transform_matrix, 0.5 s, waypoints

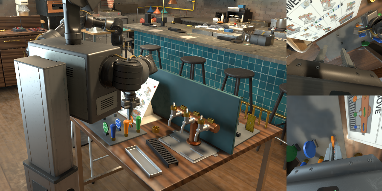R 523 89 72, 0 0 -100, 96 -29 0, 5. L 610 261 312, 0 0 -100, -86 -51 0, 44. Base. Camera -696 -880 817, 76 54 -36, 59 -81 2
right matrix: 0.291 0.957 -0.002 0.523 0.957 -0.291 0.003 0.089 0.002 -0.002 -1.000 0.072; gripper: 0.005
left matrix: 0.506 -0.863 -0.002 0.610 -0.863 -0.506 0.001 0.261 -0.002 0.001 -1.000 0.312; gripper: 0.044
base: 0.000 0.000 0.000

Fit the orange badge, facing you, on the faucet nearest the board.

right matrix: 0.291 0.957 0.001 0.529 0.957 -0.291 -0.006 0.072 -0.006 0.003 -1.000 0.114; gripper: 0.000
left matrix: 0.506 -0.863 -0.002 0.610 -0.863 -0.506 0.002 0.261 -0.002 0.000 -1.000 0.312
